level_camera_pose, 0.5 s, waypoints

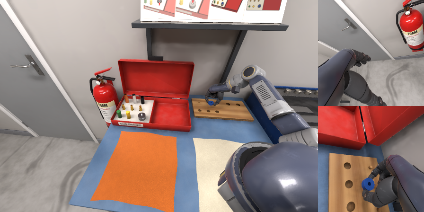R 305 444 523, 0 100 0, -76 0 65, 15, tips 15 26 124, 15 67 125, 6 44 67, -10 41 60, -22 41 55. L -480 174 208, 0 100 0, 41 0 -91, 96, tips 15 12 123, 21 -106 124, 4 -106 125, -13 -107 122, -28 -104 102. Base. Head -24 42. Camera 1351, 0 67 74, 100 0 0
R576611381500600500424500565015t500500500i500500500m500500500r500500500l500500500 L380543302500600500541500409096t500500500i500500500m500500500r500500500l500500500 B500500500 E500500

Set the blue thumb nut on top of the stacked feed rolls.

R562603372500600500428500569000t500504499i500495499r500501500
